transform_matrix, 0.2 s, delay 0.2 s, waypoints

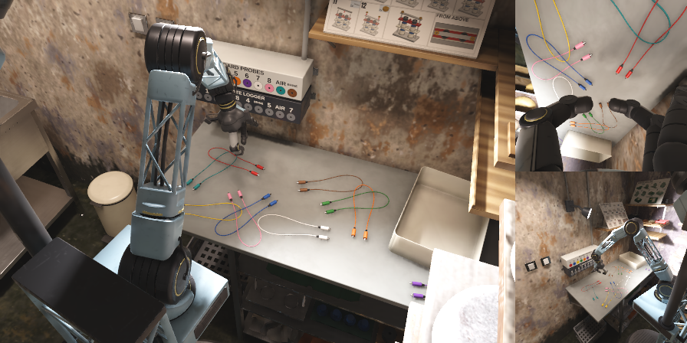R 683 170 199, 4 -26 -96, 93 37 -6, 24, tips 0 -25 158, 30 123 158, 0 22 160, -30 123 158. Base. Camera -249 -486 1239, 59 37 -72, 52 -85 -2
matrix: -0.371 0.928 0.042 0.683 0.893 0.369 -0.259 0.170 -0.256 -0.059 -0.965 0.199; gripper: 0.024; thumb: 0.000 -0.025 0.158; index: 0.030 0.123 0.158; middle: 0.000 0.022 0.160; ring: -0.030 0.123 0.158
base: 0.000 0.000 0.000

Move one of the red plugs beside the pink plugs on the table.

matrix: 0.050 0.998 0.024 0.742 0.994 -0.047 -0.103 0.153 -0.101 0.028 -0.994 0.121; gripper: 0.025; index: 0.030 0.125 0.157; middle: 0.000 0.023 0.160; ring: -0.030 0.125 0.157
